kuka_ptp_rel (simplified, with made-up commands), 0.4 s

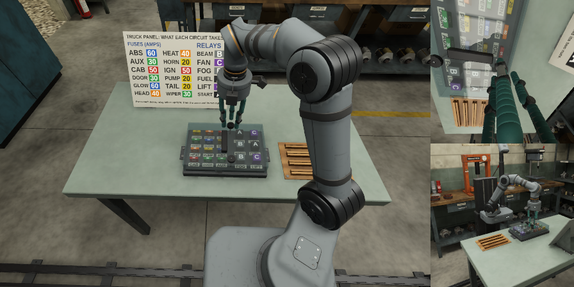R joints 32 -66 25 85 -24 83 -133, 512 130 104, 0 0 -100, 59 80 0, 37. Torso joints 622. Base. Head 2 54. Camera 13 171 647, 59 2 -81, 3 -100 0

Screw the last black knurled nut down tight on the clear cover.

PTP_REL {A1 0.86, A2 -0.90, A3 1.02, A4 1.90, A5 1.45, A6 -3.73, A7 -9.65}
GRIP(21.3)
